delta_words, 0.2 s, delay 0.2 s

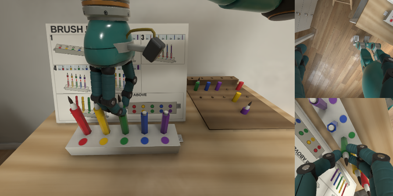R -56 149 178, -2 100 -4, -43 -4 -90, 8, tips 0 -12 145, 12 12 147, -12 12 147. L -410 -140 -45, 1 100 0, 91 -1 41, 126, tips 0 75 145, 12 -74 147, -12 -74 147. Base. Head -24 37. Camera 278, 0 60 80, 100 0 0

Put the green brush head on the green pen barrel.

R right 1 down 1 near 2 cw 51 close 8t500516492i500487495m500486495 L right 0 B500500500
